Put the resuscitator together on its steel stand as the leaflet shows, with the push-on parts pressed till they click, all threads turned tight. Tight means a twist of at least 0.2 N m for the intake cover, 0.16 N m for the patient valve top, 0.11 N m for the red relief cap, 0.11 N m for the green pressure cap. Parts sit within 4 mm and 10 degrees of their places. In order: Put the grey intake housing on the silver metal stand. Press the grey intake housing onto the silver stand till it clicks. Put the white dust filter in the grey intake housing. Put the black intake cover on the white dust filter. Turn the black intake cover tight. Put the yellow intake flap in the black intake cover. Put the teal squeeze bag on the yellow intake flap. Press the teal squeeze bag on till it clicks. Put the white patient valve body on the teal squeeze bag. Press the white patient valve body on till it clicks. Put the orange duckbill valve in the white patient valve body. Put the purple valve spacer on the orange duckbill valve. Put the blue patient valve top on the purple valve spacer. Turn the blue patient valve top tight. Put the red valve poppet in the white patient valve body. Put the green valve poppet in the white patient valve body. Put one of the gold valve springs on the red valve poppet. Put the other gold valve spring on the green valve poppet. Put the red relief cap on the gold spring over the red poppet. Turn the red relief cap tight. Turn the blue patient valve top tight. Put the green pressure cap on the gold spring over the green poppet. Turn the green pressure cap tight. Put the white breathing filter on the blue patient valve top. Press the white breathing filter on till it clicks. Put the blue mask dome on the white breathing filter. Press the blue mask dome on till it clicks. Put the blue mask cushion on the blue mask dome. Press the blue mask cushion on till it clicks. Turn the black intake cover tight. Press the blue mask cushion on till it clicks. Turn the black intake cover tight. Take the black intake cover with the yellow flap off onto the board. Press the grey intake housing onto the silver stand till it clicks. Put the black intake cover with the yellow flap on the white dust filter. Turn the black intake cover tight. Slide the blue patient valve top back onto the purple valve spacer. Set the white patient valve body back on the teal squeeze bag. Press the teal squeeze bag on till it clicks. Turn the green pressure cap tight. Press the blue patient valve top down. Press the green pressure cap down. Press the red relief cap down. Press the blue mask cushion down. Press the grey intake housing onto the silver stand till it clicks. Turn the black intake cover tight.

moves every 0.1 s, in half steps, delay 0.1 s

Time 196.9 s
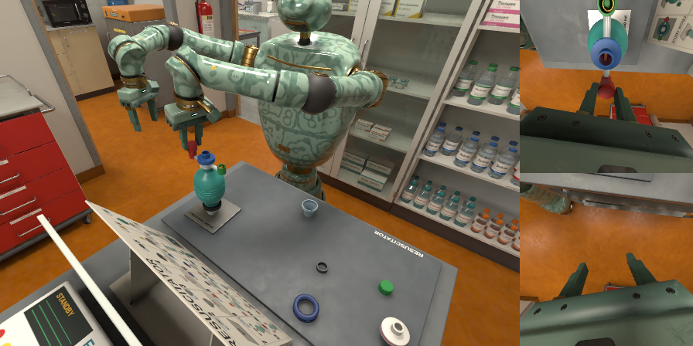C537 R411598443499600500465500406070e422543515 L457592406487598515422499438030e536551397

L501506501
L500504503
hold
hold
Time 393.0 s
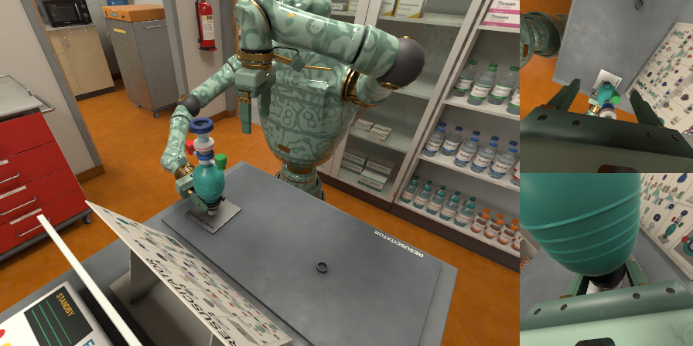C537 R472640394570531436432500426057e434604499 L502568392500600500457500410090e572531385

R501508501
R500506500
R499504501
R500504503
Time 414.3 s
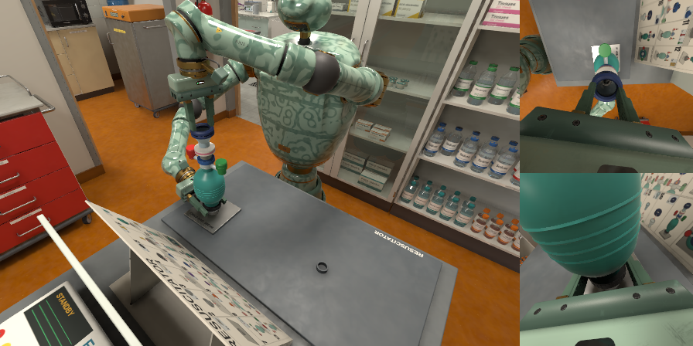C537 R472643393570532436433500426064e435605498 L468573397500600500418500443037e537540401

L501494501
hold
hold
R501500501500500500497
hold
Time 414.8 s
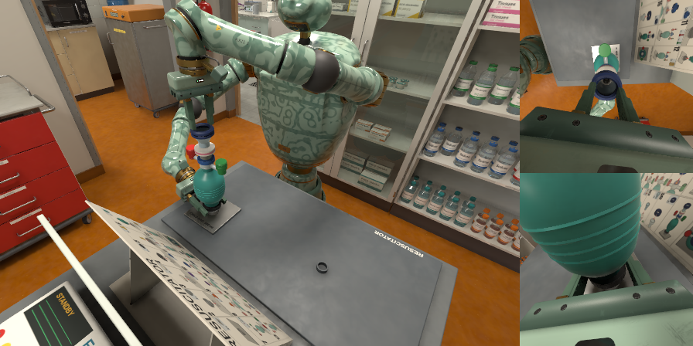C537 R472643393570532436433500426064e435605498 L468572397500600500418500443037e537540401

R500500503500500500497
hold
R500500500500500500497
L501498501
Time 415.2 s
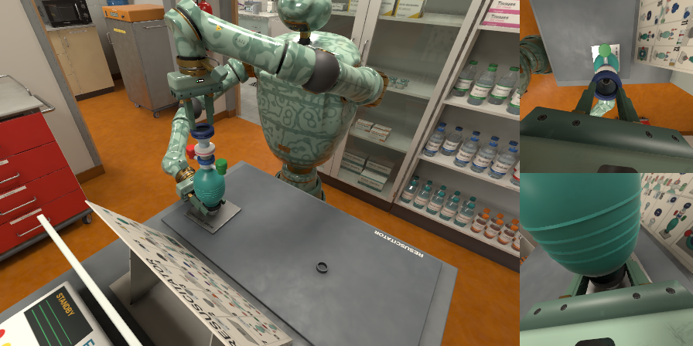C537 R472643394570532436433500426057e435605498 L468572398500600500418500443037e537540401

hold
R500500500500500500496
R500500500500500500509
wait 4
R500500500500502500500
R500500500500504500500
R500500500500506500500
hold
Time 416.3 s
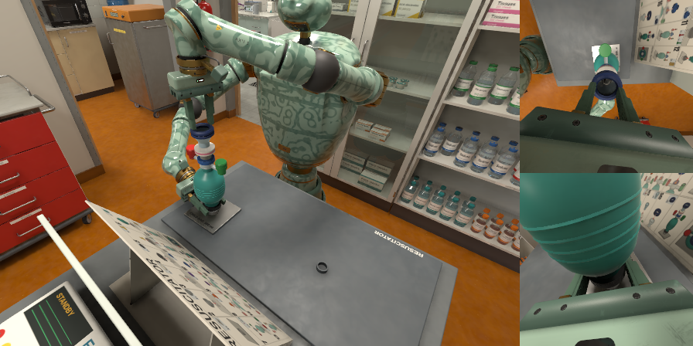C537 R472643394569532435431500427057e435605499 L468572397500600500418500443037e537540401

R500500500500502500500
hold
hold
R500500500500500500490 L500500500499500501529
hold
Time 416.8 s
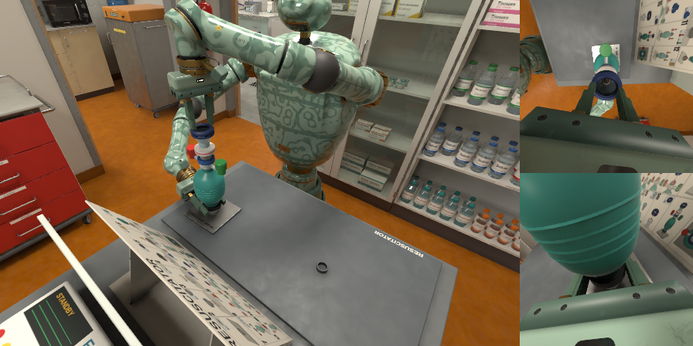C537 R472643393568532434430500428057e435606499 L468572397500600500418500443037e537540401

hold
hold
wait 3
R501500501500498500500
R501500501500496500500 L501506501
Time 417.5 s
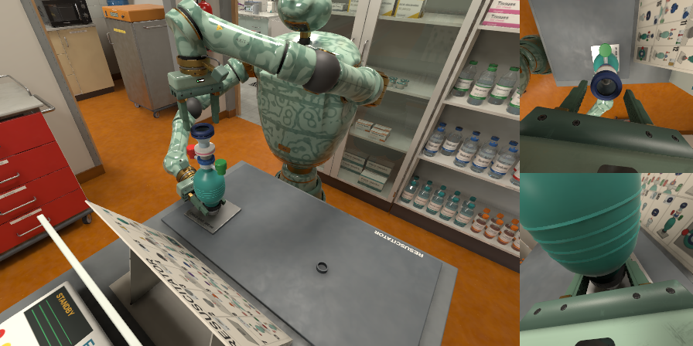C537 R472643393568532434430500428057e435606499 L468572397499600499418499443066e537540400

R501500501500496500500 L501518501
R501502501500496500500 L501524501
L501524501
R500504500 L501516501
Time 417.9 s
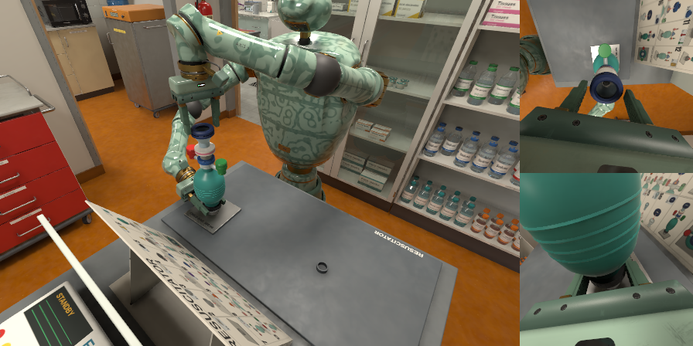C537 R472643394570532436432500426057e435605498 L468576398499600499418499443066e538542398

hold
hold
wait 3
L499502499
hold
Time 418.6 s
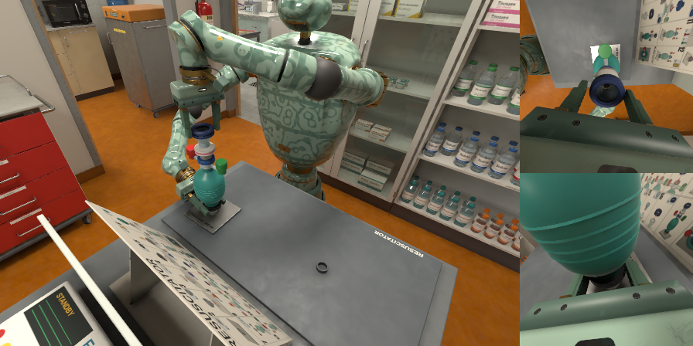C537 R472643394570531436433500426057e435605498 L468577398499600499418499443066e538543398

hold
hold
L506498503
L508498506
L510500505
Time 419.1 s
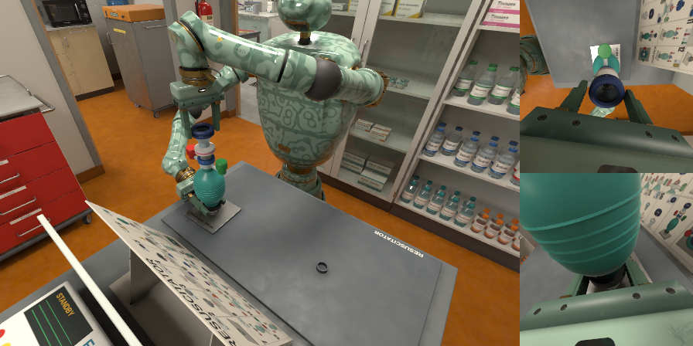C537 R472643394570531436433500426057e435605498 L468578398499600499418499443066e539543397

L506500503
hold
L501500501
hold
hold
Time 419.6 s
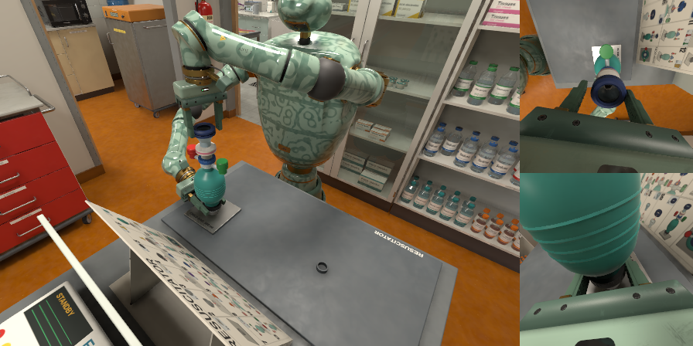C537 R472643394570531436433499426057e435605498 L469578399499600499418499443066e539543397

hold
L501500501
L504500502
L506500503
L506500503
hold
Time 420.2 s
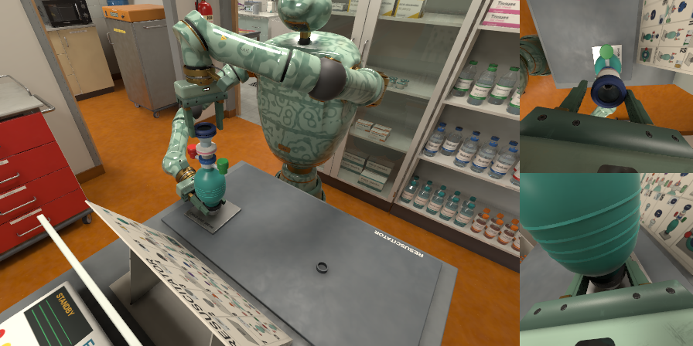C537 R472643394570532436433498426057e435605498 L470577399499600499418499443067e540543396

hold
hold
R500504500501500501500 L497500500
L494500497
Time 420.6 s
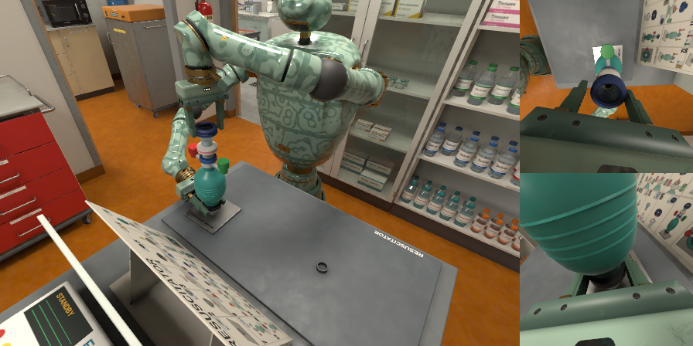C537 R472643394570531436433500426057e435605498 L470578399499600499418499443066e540543396

L493500496
L493500493
L495500494
L493500496
